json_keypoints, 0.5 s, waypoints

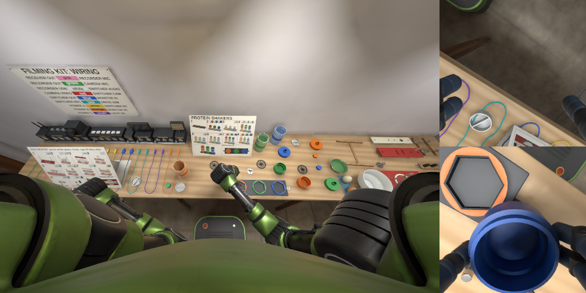R 370 -60 89, -1 1 -100, -59 81 2, 68, tips 0 -42 145, 12 43 147, -12 43 147. L 193 520 200, 0 0 -100, -48 88 0, 95, tips 0 57 145, 12 -56 146, -12 -56 146. Base. Camera 99 0 955, 51 0 -86, 0 -100 0
{"right": {"points": [371.0, -61.1, 209.1, 395.4, -95.3, 88.4, 343.6, -24.6, 89.8], "thumb": [0.0, -41.7, 145.1], "index": [11.5, 43.3, 146.6], "middle": [-11.5, 42.7, 146.5]}, "left": {"points": [192.7, 520.1, 320.2, 165.3, 570.2, 200.0, 220.5, 469.2, 200.4], "thumb": [0.0, 56.6, 145.4], "index": [11.5, -55.7, 146.4], "middle": [-11.5, -55.6, 146.4]}, "base": [0.0, 0.0, 0.000]}

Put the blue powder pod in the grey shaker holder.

{"right": {"points": [382.8, -206.5, 214.0, 404.9, -233.8, 93.7, 358.7, -177.8, 94.3], "thumb": [0.0, -25.5, 143.2], "index": [11.5, 28.6, 145.5], "middle": [-11.5, 29.1, 145.4]}, "left": {"points": [192.6, 520.2, 320.2, 165.1, 570.5, 200.0, 220.6, 469.2, 200.4], "thumb": [0.0, 56.8, 145.4], "index": [11.5, -56.0, 146.4], "middle": [-11.5, -56.0, 146.4]}, "base": [0.1, 0.2, 0.000]}
